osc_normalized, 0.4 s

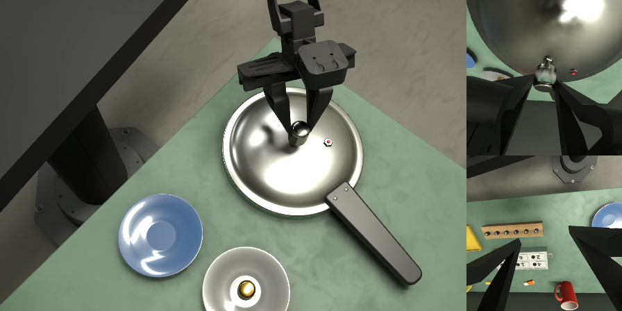R 347 -340 200, 1 -6 -100, -3 100 -6, 66. L 509 83 82, 45 -40 -80, 67 74 1, 27. Camera 568 -229 649, -18 36 -92, 84 53 4

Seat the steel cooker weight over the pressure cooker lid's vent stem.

[0.000, 0.000, 0.000, 0.000, 0.000, 0.000, -1.00, -0.001, 0.002, -0.067, -0.003, -0.008, 0.002, 0.48]
